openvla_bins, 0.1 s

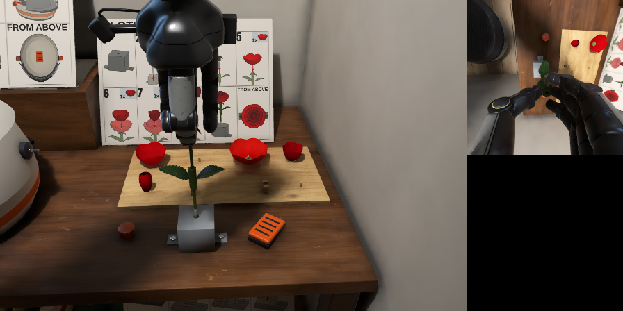R -63 -44 519, -2 77 64, -3 -64 77, 14, tips 0 -17 175, 30 12 177, 0 20 179, -30 13 177. Base. Camera 482, 1 -83 -55

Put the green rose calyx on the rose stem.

128 128 128 128 128 128 0 128 128 128 128 128 128 128 128 128 128 128 128 128 128 128
